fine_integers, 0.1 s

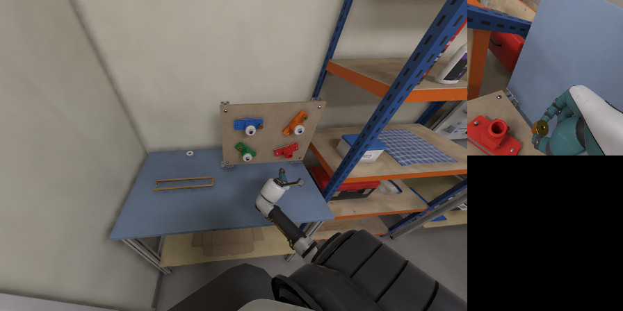R 400 -524 948, 77 -63 -7, -36 -34 -87, 9, tips 17 30 124, 15 63 125, 6 45 63, -10 43 56, -22 42 51. Base. Head -30 42. Camera 64 -47 1544, 64 -37 -67, -50 -87 0
39985,-52391,94782,-13691,16318,-19551,864,1731,3050,12401,1531,6334,12515,646,4495,6302,-995,4282,5587,-2196,4199,5113,0,0,0,-5212,7322

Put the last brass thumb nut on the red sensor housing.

40396,-53969,94673,-15204,14330,-19922,0,1842,5351,11532,1933,4121,11645,642,4503,6305,-1005,4306,5565,-2161,4203,5125,3,1,-1,-5203,7322
